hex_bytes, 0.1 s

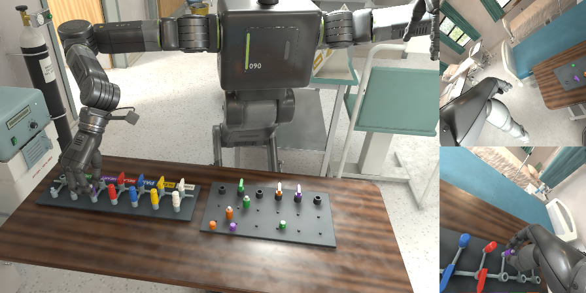R -306 554 621, 0 100 0, -43 0 -90, 8, tips 14 35 125, 24 57 126, 7 59 125, -10 40 66, -22 39 59. L 440 250 743, 0 100 0, -9 0 100, 96, tips 15 12 123, 21 -106 124, 4 -106 125, -13 -107 122, -28 -104 102. Base. Camera 1476, 0 57 82, 100 0 0

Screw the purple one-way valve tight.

800800800806800AA4FFF80681E7F37F97F17F47FF7EC7F0800800800800800800800800800800800800000800800800800800800800800800800800800800800800800800800
